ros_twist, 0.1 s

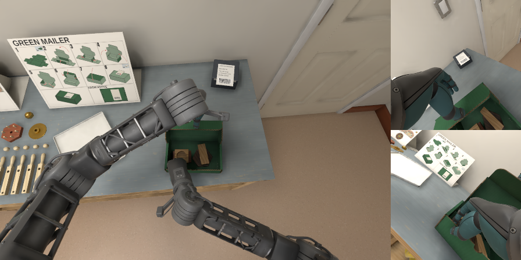R 337 73 881, 17 4 -99, 95 27 17, 0, tips 17 42 124, 22 56 125, 4 51 125, -12 47 121. L 470 -8 1077, -17 0 -99, -98 12 17, 44, tips 15 -17 125, 21 -76 125, 4 -77 125, -12 -77 122. Base. Head 0 69. Camera 216 0 1616, 36 0 -93, 0 -100 0

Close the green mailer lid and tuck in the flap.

right_twist: {linear: {x: -0.002, y: -0.002, z: 0.042}, angular: {x: 0.00, y: 0.00, z: 0.00}}
right_gripper: {position: 0.000}
right_thumb: {thumb_x: 0.014, thumb_y: -0.058, thumb_z: 0.016}
right_index: {index_x: 0.005, index_y: 0.046, index_z: 0.010}
right_middle: {middle_x: 0.000, middle_y: 0.031, middle_z: 0.011}
right_ring: {ring_x: 0.001, ring_y: 0.022, ring_z: 0.001}
left_twist: {linear: {x: 0.000, y: 0.000, z: 0.000}, angular: {x: 0.00, y: 0.00, z: 0.00}}
left_gripper: {position: 0.044}
left_thumb: {thumb_x: 0.000, thumb_y: 0.000, thumb_z: 0.000}
left_index: {index_x: 0.000, index_y: 0.000, index_z: 0.000}
left_middle: {middle_x: 0.000, middle_y: 0.000, middle_z: 0.000}
left_ring: {ring_x: 0.000, ring_y: 0.000, ring_z: 0.000}
cmd_vel: {linear: {x: 0.000, y: 0.000}, angular: {z: 0.00}}
head: {pan: 0.00, tilt: 0.00}
